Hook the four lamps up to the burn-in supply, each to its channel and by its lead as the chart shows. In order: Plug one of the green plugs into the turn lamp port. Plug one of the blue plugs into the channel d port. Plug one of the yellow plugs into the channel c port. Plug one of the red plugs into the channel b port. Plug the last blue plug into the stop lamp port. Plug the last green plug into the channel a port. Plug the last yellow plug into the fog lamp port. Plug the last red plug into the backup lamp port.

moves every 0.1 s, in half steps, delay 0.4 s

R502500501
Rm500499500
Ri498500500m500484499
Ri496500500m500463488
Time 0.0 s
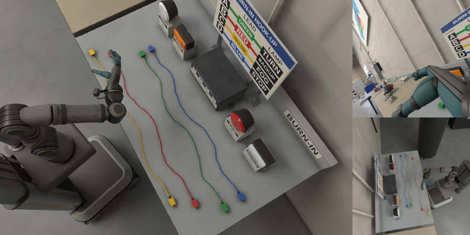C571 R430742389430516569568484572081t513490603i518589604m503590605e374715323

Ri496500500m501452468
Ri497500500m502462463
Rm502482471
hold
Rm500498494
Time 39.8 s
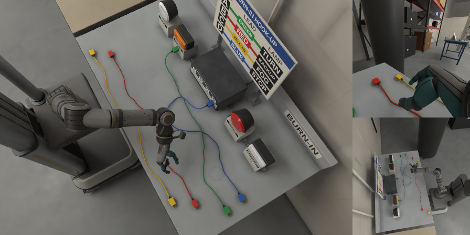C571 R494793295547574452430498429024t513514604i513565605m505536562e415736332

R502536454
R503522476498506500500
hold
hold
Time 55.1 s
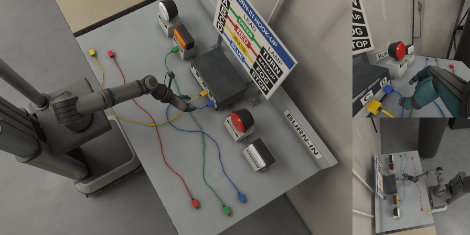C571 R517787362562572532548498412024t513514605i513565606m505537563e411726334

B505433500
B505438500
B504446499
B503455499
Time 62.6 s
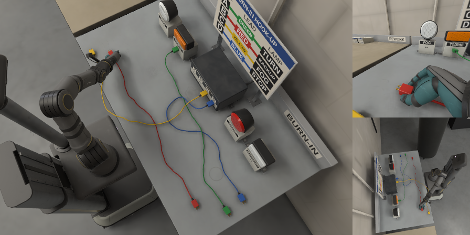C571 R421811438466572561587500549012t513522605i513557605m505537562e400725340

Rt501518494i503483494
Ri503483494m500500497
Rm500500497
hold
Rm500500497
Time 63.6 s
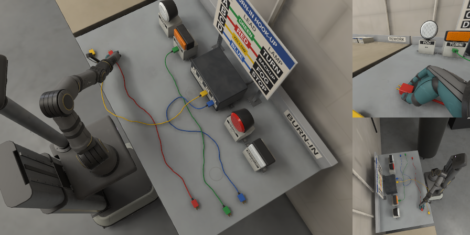C571 R421811438466572561587500549008t513525604i513554605m505537556e400725340

Rm500501498e466512500
R502490498e469508494
R504468499500500500500e483496480
R509440495498502500500
R524420487496510503500
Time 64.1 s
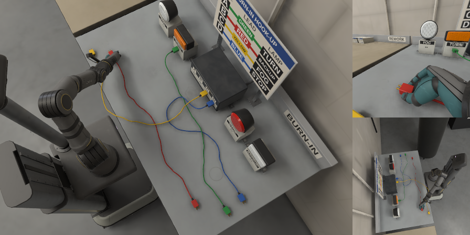C571 R421811438466572560587500549008t513526604i513554605m505537554e398726340

R540414475491520505500
R559430465487530508500
R572452457483538510500
R581472452480542512500e491496479
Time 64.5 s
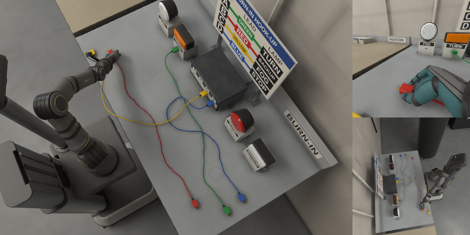C571 R421808438466572560587500549008t513526604i513554605m505538553e395726338

R587484449480546512500e495498489
R590488447482546512500
R594492446483548510500
R594492444487548510500
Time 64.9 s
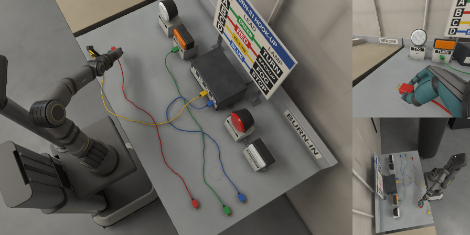C571 R428796434472575560593505537008t513526604i513554605m505538553e395722330

R594494444487548510500e503502510
R594494442491550509500e506500513
R596496442493550507500e506504517
R596496442496550503500e503506521
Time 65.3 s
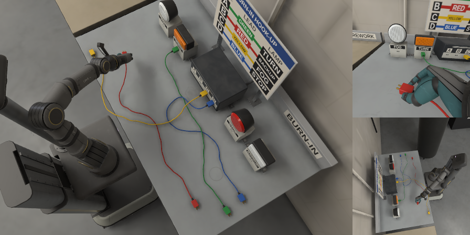C571 R442794426481579558598514513008t513526604i513554605m505538553e395722328

R596498442496550501500e499512526
R596498442498552498500e494516533
R596498442501552496500
R594500442501550492500
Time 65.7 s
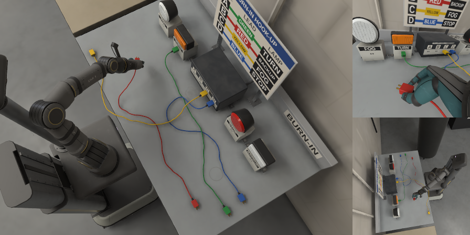C571 R456794417492582557597519486008t513526604i513554605m505538553e395722330

R594502442502550488500
R592502443500548486500
R590502445500548482500
R588502447501548480500
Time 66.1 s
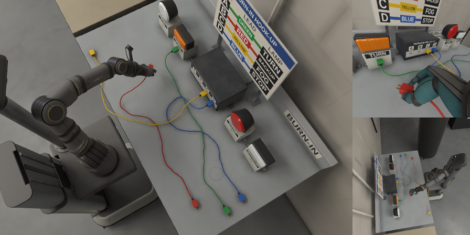C571 R471793408507582556590519461008t513526604i513554605m505538553e395724334

R587506449499548478500
R589508451499546478500
R591514455497544477500
R591522466497540479500
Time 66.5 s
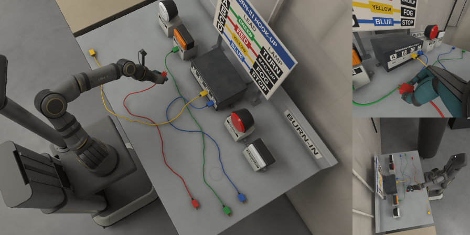C571 R486794399527581553578514439008t513526604i513554605m505538553e393729343

R588532477498532482500
R577540494500522488500
R562540502499514492500
R540530505
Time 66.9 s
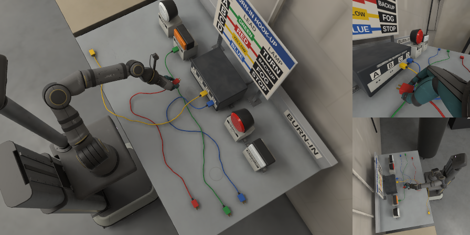C571 R500795391548577543561506421008t513526604i513554605m505538553e394739354

hold
hold
hold
hold
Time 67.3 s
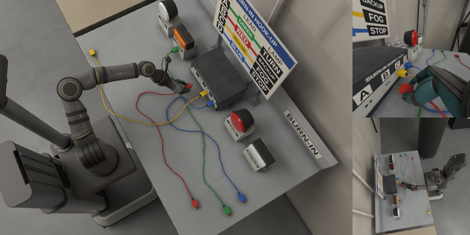C571 R512799389559573534550501413008t513526604i513554605m505538553e400749364

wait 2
R515498506502498502500
R529498512499498504500
R536498515
R531500512
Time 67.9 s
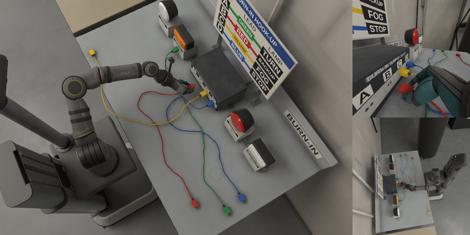C571 R515802389561572533548499412008t513526604i513554605m505538553e403752366

R525500509
R519500509
hold
hold
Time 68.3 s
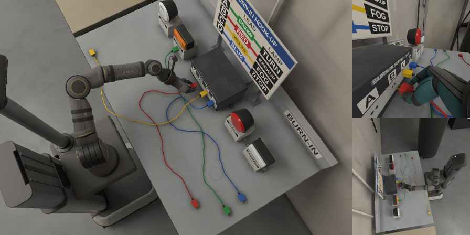C571 R519802391559573533549500413008t513526604i513554605m505538553e406751367

hold
Rt504516495i503482494
hold
hold
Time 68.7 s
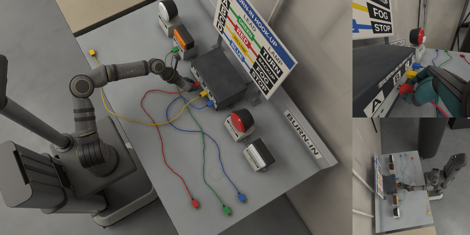C571 R521802392559574533549500413008t513526604i513554605m505538553e409752368

R506500503t504525490i504475489
R507500505t504530486i505470485
R509500507502502500500t505531485i506469484
R511500509502504500500t505531485
R513502512
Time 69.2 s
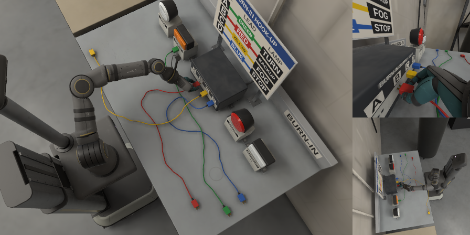C571 R521802392559574533549500413008t513525604i514554605m505538553e409752368

R514502514500504500500
R518502516500504500500
R518502518500504500500
R519502521500504500500
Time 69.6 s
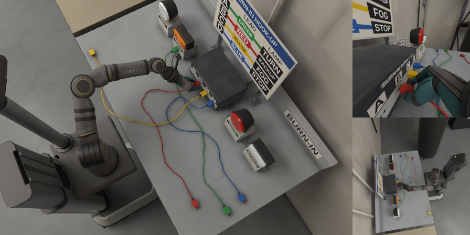C571 R522802393559574532547500412007t513526604i513554605m505538553e410753368

R516502518500504500500e522508505
R514502516502500498500t505529486
R513502512502496498500
R511502508502492498500
